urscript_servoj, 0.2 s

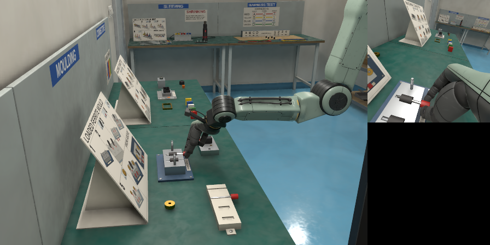R joints 3 8 85 -40 -76 107, 606 -162 49, 41 -5 -91, -14 -99 0, 3, tips 19 40 148, 21 70 151, 8 54 76, -13 51 67. Torso joints 758. Base. Camera 782 981 597, -13 -93 -35, -99 15 -1
servoj([0.0581, 0.1322, 1.4789, -0.7006, -1.3217, 1.8732])
rq_move(249)
set_thumb([0.019, 0.040, 0.148])
set_index([0.021, 0.070, 0.151])
set_middle([0.008, 0.054, 0.076])
set_ring([-0.013, 0.051, 0.067])
set_torso([0.758])
set_base([0.000, 0.000, 0.0000])

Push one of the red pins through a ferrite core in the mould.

rq_move(247)
set_thumb([0.020, 0.040, 0.148])
set_index([0.022, 0.071, 0.151])
set_middle([0.008, 0.054, 0.075])
set_ring([-0.013, 0.051, 0.068])
set_base([0.000, 0.000, -0.0001])
